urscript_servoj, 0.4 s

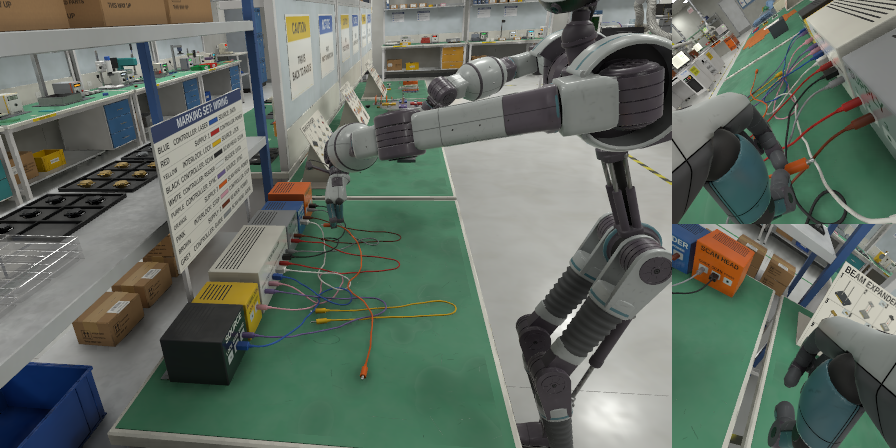R joints 104 102 -99 132 53 -54 52, 490 -499 188, -1 0 -100, 98 -17 -1, 10, tips 24 37 133, 26 80 135, 9 55 93. L joints 99 -4 -107 59 77 -114 165, 721 -77 61, 0 14 -99, 18 -98 -13, 0, tips 24 -47 133, 28 -67 135, 9 -56 78. Torso joints 509. Base. Camera 493 1275 675, 15 -90 -40, -99 -14 -5
servoj([1.8149, 1.7786, -1.7216, 2.2998, 0.9200, -0.9390, 0.9158]) # right
rq_move(234) # right
set_thumb([0.024, 0.037, 0.133]) # right
set_index([0.026, 0.080, 0.135]) # right
set_middle([0.009, 0.055, 0.093]) # right
servoj([1.7276, -0.0732, -1.8596, 1.0376, 1.3468, -1.9983, 2.8813]) # left
rq_move(255) # left
set_thumb([0.024, -0.047, 0.133]) # left
set_index([0.028, -0.067, 0.135]) # left
set_middle([0.009, -0.056, 0.078]) # left
set_torso([0.509])
set_base([0.000, 0.000, 0.0000])

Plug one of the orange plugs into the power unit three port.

servoj([1.8144, 1.7791, -1.7226, 2.2979, 0.9212, -0.9352, 0.9145]) # right
set_middle([0.009, 0.055, 0.092]) # right
servoj([1.7150, -0.1041, -1.8824, 0.9848, 1.3150, -2.0083, 2.8619]) # left
set_thumb([0.025, -0.053, 0.130]) # left
set_index([0.029, -0.061, 0.132]) # left
set_middle([0.009, -0.056, 0.079]) # left
set_base([0.000, 0.000, 0.0004])
